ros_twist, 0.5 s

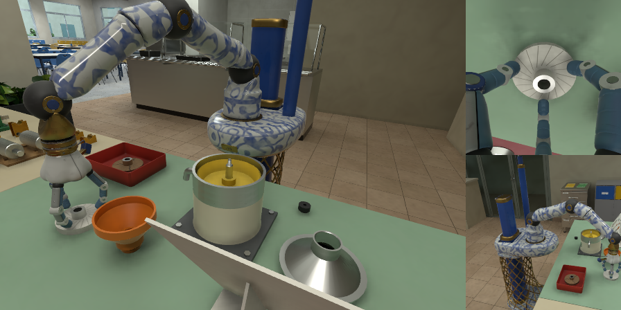R 636 -144 33, 1 -1 -100, 0 100 -1, 70, tips 0 -43 147, 38 21 147, -37 21 147. Base. Camera 893 372 400, -82 -39 -42, -45 89 4

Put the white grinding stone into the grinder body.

twist: {linear: {x: -0.001, y: -0.001, z: -0.003}, angular: {x: 0.00, y: 0.00, z: 0.00}}
gripper: {position: 0.033}
thumb: {thumb_x: 0.000, thumb_y: 0.041, thumb_z: 0.000}
index: {index_x: -0.034, index_y: -0.019, index_z: 0.000}
middle: {middle_x: 0.034, middle_y: -0.020, middle_z: 0.000}
cmd_vel: {linear: {x: 0.000, y: 0.000}, angular: {z: 0.000}}
